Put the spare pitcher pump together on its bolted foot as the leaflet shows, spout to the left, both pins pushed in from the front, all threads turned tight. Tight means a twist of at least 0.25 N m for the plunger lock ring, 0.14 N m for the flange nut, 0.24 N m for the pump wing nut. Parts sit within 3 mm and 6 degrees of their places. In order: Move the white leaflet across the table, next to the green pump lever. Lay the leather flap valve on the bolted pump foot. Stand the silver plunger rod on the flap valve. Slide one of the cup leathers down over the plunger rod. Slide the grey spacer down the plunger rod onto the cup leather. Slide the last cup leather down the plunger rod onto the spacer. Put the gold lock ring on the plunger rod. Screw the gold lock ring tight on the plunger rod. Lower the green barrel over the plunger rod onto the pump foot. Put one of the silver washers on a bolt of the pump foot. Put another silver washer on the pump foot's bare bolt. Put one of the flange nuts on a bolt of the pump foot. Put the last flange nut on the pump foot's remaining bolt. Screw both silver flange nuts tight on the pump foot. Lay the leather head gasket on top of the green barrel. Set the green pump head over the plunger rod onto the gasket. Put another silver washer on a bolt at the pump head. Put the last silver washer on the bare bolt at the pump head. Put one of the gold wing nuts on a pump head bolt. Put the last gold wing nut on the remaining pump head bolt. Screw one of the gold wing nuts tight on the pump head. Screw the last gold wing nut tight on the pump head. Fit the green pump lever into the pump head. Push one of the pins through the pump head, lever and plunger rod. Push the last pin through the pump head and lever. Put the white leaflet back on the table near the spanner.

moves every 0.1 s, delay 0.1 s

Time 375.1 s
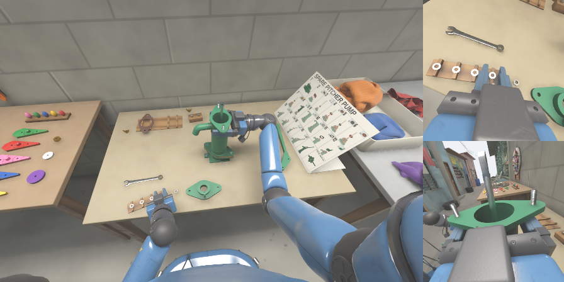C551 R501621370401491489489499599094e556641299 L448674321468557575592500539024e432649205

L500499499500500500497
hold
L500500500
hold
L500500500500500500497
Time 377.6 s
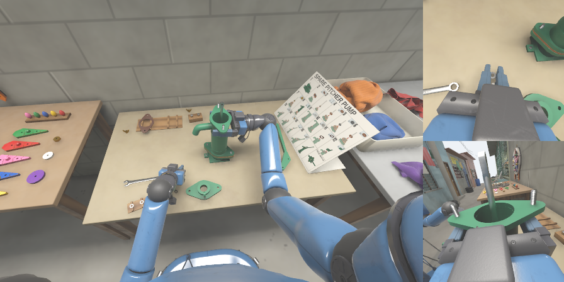C551 R501621370401491489489499599094e556641299 L466671352513566574598500482015e446655233

L524494538500532497500
L520492532501531497500
L517491527501531497500
L514493521502532497500
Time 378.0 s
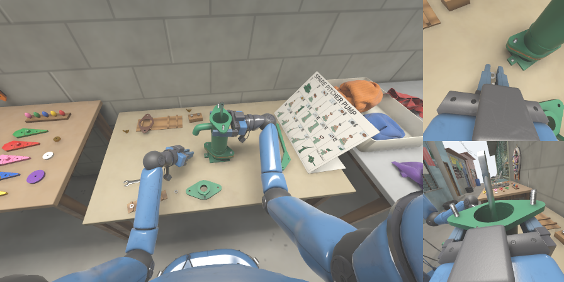C551 R501621371401491489489499599094e556641299 L478668371552564556575497434015e446651264

L512493517503532498500
L512491513503531498500
L514487510503530497500
L519483505503529497500
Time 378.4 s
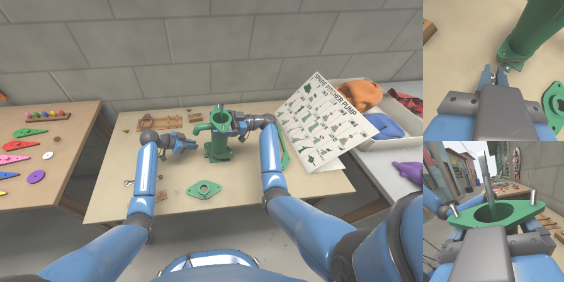C551 R501621371401491489489499599094e556641298 L484665379575560527535498406015e444640286

L523481502502528498500
L524485499501524500500
L523491497500518500500
L517499496500511500500
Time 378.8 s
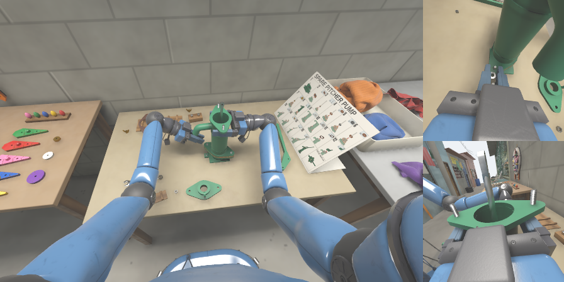C551 R501621371401491489489499599094e556641298 L492658379582557500499500400015e446630300

L510504497500505500500
L504504499
L501501500
hold
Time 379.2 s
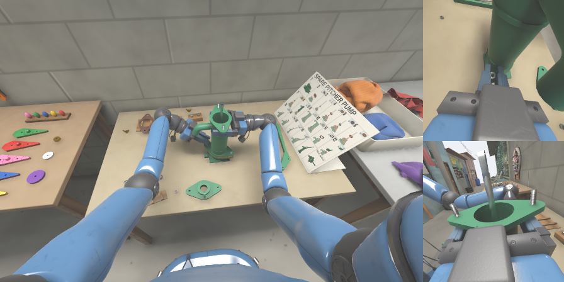C551 R501621371401491489489499599094e556641299 L498659378582557491489500401015e448625304

hold
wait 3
L501502499
L501504499
L501505499
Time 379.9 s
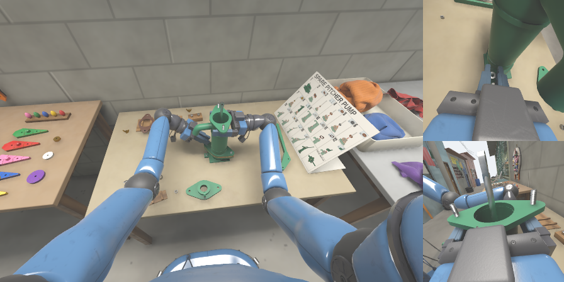C551 R501621371401491489489499599094e556641299 L498660378582557491489500401015e448626304

L501506500
L501505500
L500504500
L500503500
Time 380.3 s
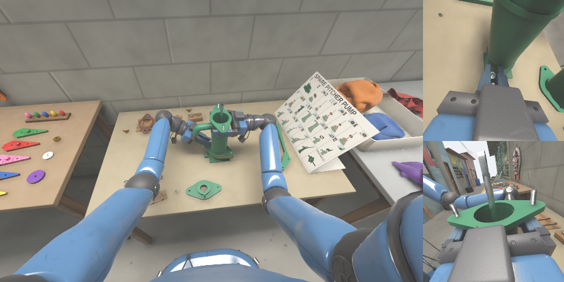C551 R501621371401491489489499599094e556641299 L498662378582557491489500401015e448626304

L500502500
hold
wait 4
L500500499500500500506
hold
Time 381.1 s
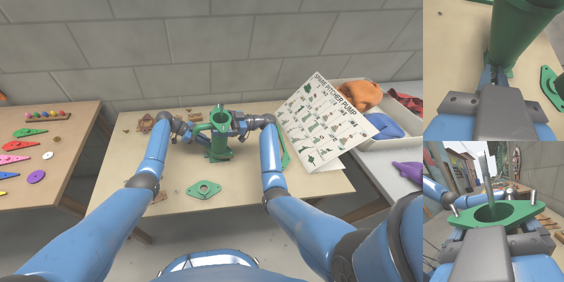C551 R501621371401491489489499599094e556641299 L498663378581557491489500401015e448625304

hold
L500499500
hold
hold
hold
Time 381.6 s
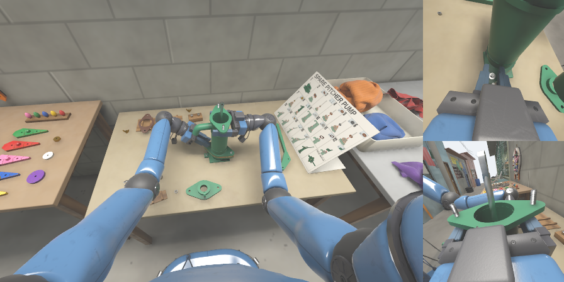C551 R501621371401491489489499599094e556641299 L498663378581557491489500401021e448626304

hold
R506502500 L494495501
R513504501 L487491501
R520503502 L480489501499498501500
R525501503 L477491500497494502500
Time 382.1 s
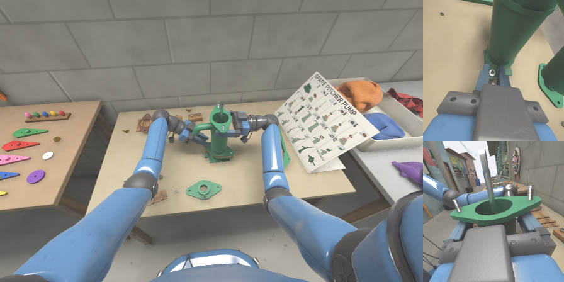C551 R504622371401491489489499599094e557641299 L494660379581557491489500401021e447625304

R527500503 L477499495494486503500
R527500503 L479508489491478505500
R527500503 L481512484490473505500
R529501503499502499500 L480512480490471505500
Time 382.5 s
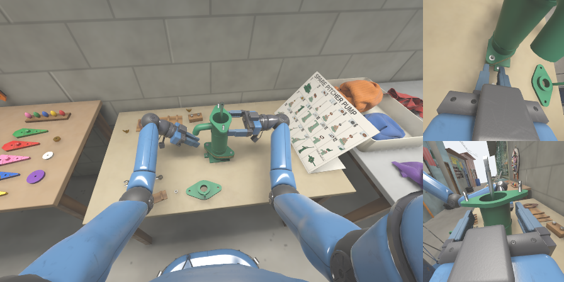C551 R518623373401491489489499599094e563638301 L483662374577563509521488403021e443638290

R537503501498508496500 L478511476490471505500
R547505498496514493500 L476510475491471506500
R553506494495517491500 L473508473492471507500
R556507492494519489500 L472506471494471507500
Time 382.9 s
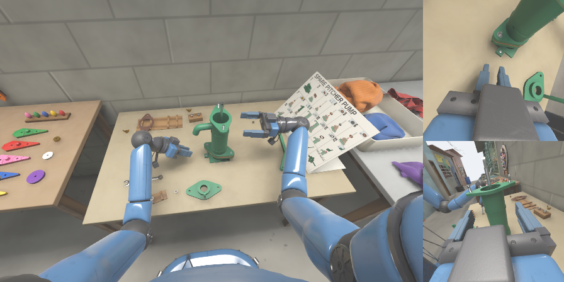C551 R538625372400501508508505600094e570642294 L472666363561572532563480425021e443649269

R557506491494521489500 L472505468494471507500
R557505490494521489500 L473504467494471507503
R558505488494521489500 L474504466495470507500
R558505487495521489500 L474503464496470507500
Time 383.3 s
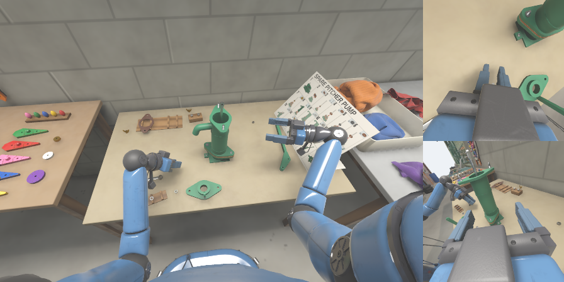C551 R564628368410519538541510591094e576646283 L460668348534581548591483463021e446655248

R558505487495522488500 L474501460496470508500
R559503487494522488500 L473499458496471508500
R558503486494521488500 L473498455495471507500
R554503487495520488500 L475498455494473507500
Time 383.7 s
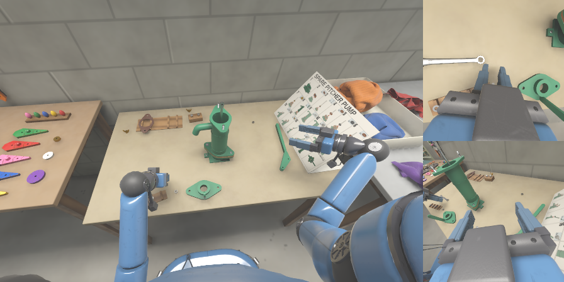C551 R587629363429536561567507574094e580647277 L449668332506585552600491503024e447656234

R546503489496517490500 L479499461495477506500
R536502492496513493500 L483499469497482505500
R524500495497509495500 L488499482500488503500
R514500496499505497500 L493500493501493502500
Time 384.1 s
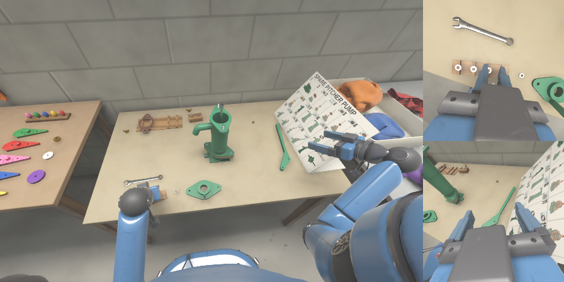C551 R607630358452549573584501555094e584647274 L440666316482587546593500536024e445654219

R506500498500502498500 L496501498
R502500500 L499500500
L500500500500500500500
hold
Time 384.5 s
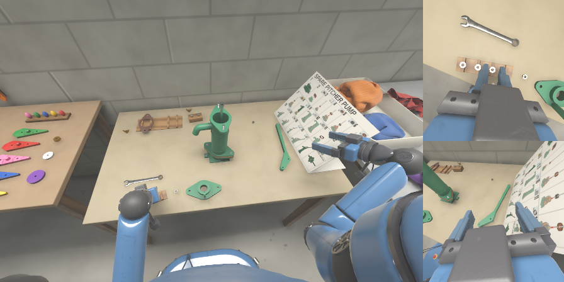C551 R609630357454550574585499553094e584647273 L439667315480587546592500539024e445654218

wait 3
R500500501
R500501502
R500502502
hold
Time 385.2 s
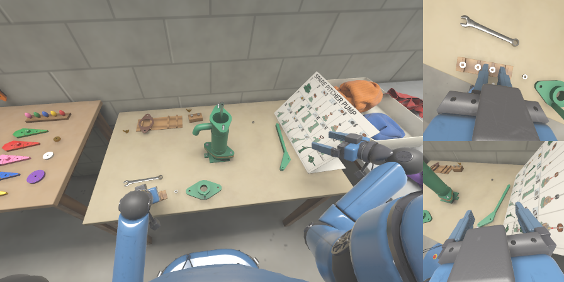C551 R609631358454550574585499553094e584647273 L439667315480587546592500539024e445654218

hold
L500501500
L500506502
L499511503
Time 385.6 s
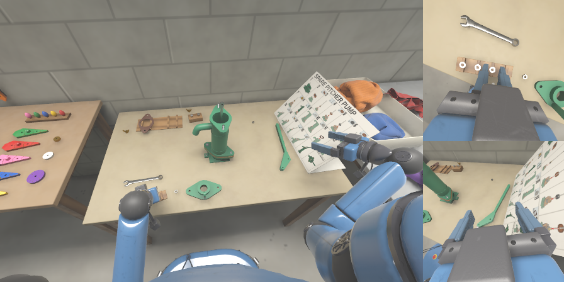C551 R609631358454550574585499553094e584647273 L439667315480587546592500539024e445654218

L498515504
L498516504
L499513503
L499509502
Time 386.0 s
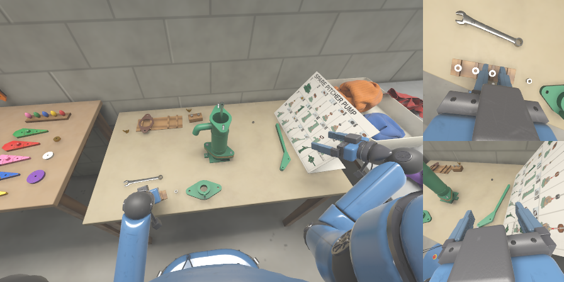C551 R609631358454550574585499553094e584647273 L438674317480587546592500539024e445653217

hold
L500501500
L500500500501500500497
hold
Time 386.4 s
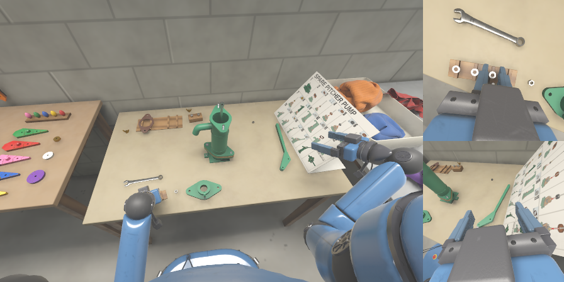C551 R609631358454550574585499553094e584647273 L438676317480586546592500539024e445653216

hold
L500499500500500500497
hold
L500500500500500500497
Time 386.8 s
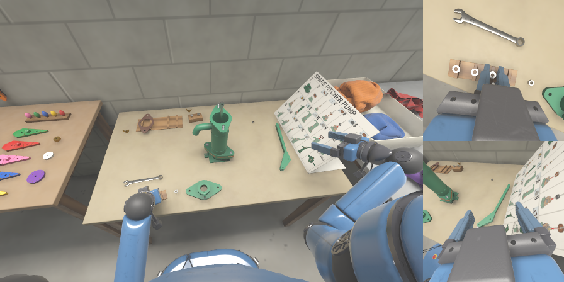C551 R609631358454550574585499553094e584647273 L438675318480586546592500539018e445653216

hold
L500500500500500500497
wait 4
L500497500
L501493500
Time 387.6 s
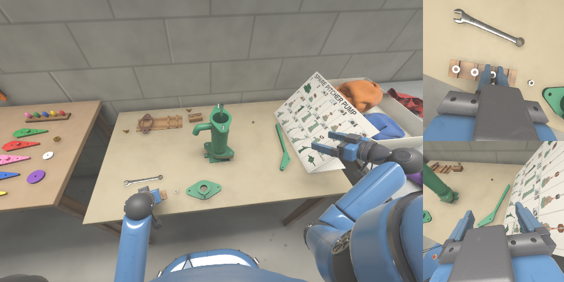C551 R609631358454550574585499553094e584647273 L438675318480586546592500539015e445653216

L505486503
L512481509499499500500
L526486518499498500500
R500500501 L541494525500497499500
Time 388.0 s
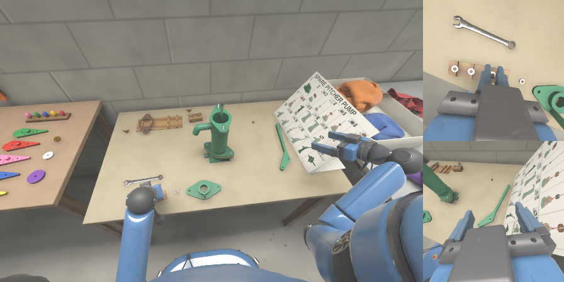C551 R609631358454550574585499553094e584647274 L445669322480587546592500540016e445655225

L550498526500496499500
L554498523501496500500
L555498521502497500500
L555498520502496499500
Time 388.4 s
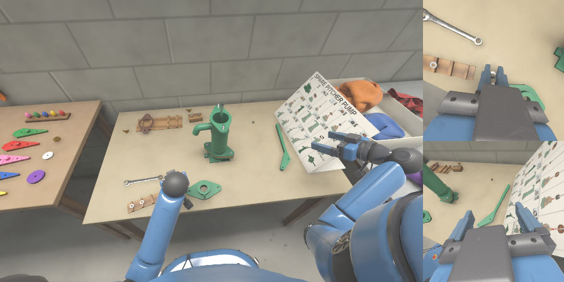C551 R609631358454550574585499553094e584647273 L468668333476586546589500546015e450655243

L554498520501495498500
L554498521501496498500
L554498523501495499500
L553497525501494499500
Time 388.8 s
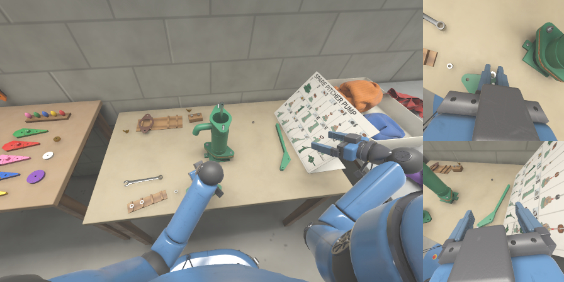C551 R609631358454550574585499553094e584647273 L492667342474585545585498553015e464651258

L551495527500493498500
L548493528500491498500
L541490529500490499500
L535488528499489499500
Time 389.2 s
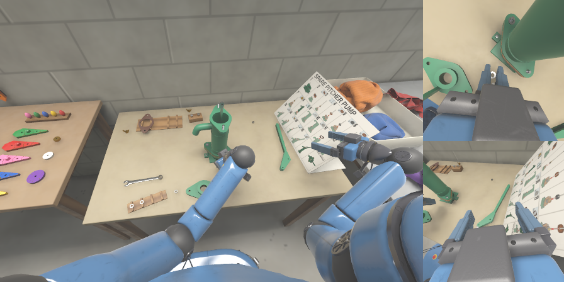C551 R609631358454550574585499553094e584647273 L513664355468585541577497564015e481640274

L528487527498488499500
L520486525499488500500
L511488521499489500500
L504493516499492499500
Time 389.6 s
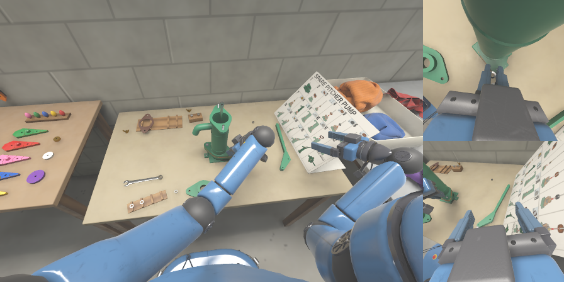C551 R609631358454550574585499553094e584647273 L523658365461586533563499577015e493623288

L499501509499496499500
L496507503499498500500
L497505500
hold
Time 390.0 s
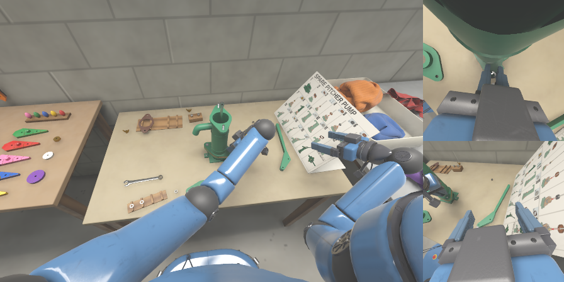C551 R609631358454550574585499553094e584647273 L523660368460587530560500580015e494620290

hold
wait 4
L499502500
L499505501
L499506501
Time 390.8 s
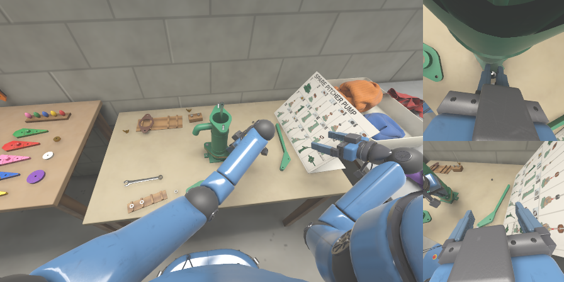C551 R609631358454550574585499553094e584647273 L522661368460587530560500580015e494621290

L499505501
L499505500
L500504499
L500503499
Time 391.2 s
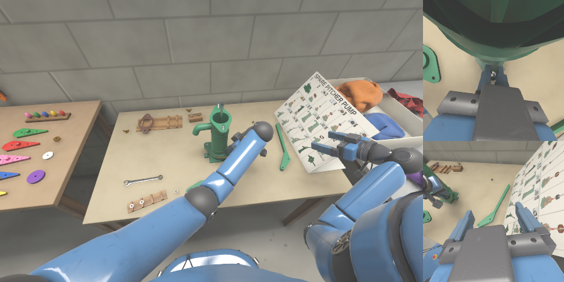C551 R609631358454550574585499553094e584647273 L522663368460587530560500580015e493621290

L500502500
hold
L500500500
L500500500
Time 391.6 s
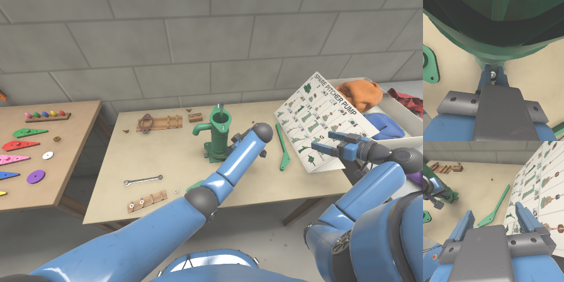C551 R609631358454550574585499553094e584647273 L522664368460587530560500580015e493621290

hold
hold
L500499500500500500506
hold
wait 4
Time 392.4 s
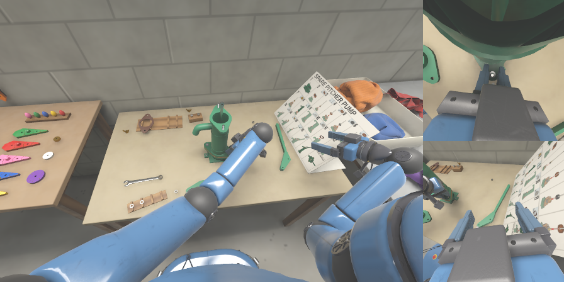C551 R609631358454550574585499553094e584647273 L522664368460587530560500580021e493621290

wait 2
L503493497
L506486495
L509482495501499497500
L511482496502496494500
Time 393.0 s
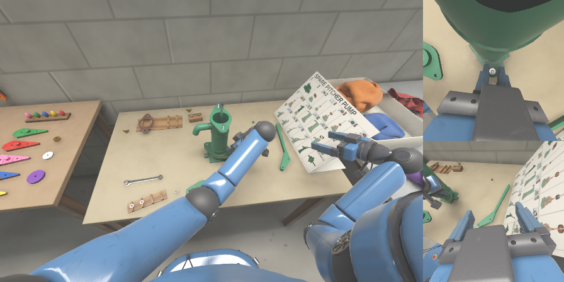C551 R609631358454550574585499553094e584647273 L524660367461587530560499580021e494620290

L512493492502490487500
L512506488502485479500
L506511485501483476500
L499509483501482475500
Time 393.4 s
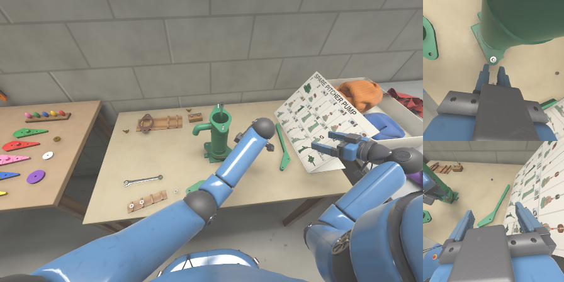C551 R609631358454550574585500553094e584647273 L529659362478593528543484589021e492623288

L493505480502482475500
L487502477502482475500
L481500476502482475500
L475500476502482476500
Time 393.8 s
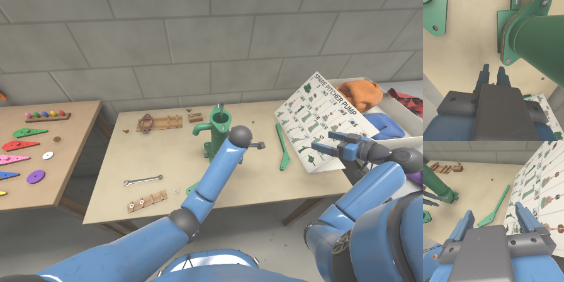C551 R609631358454550574585500553094e584647273 L525660353507596529507471595021e480637280

L469501475502482476500
L464501475503481476500
L459500475503481476500
L456500475503481476500
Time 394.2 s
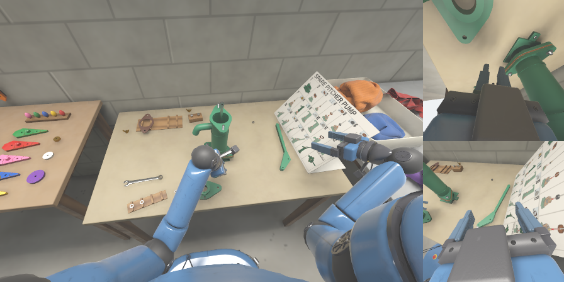C551 R609631358454550574585500553094e584647273 L508660340535585540464472589021e457653256

L452502476502483478500
L448505477501485480500
L447508478502487481500
L448510480503488483500
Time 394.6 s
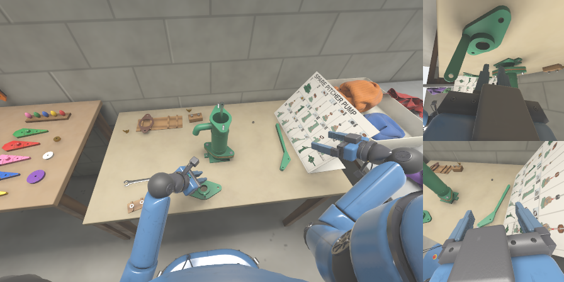C551 R609631358454550574585499553094e584647273 L486662330550569552438486577021e445655227

L451510483504488484500
L456510485505487486500
R500500500 L463509488506486488500
L471508491506487491500
